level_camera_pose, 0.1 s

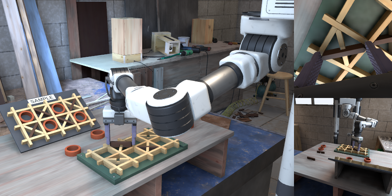R -86 465 956, 0 100 1, 100 0 -2, 76. Base. Camera 515, 0 31 95, 100 -1 0
R479616489500600501600500498076 B500500500

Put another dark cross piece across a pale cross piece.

R479618489500600501600500498066
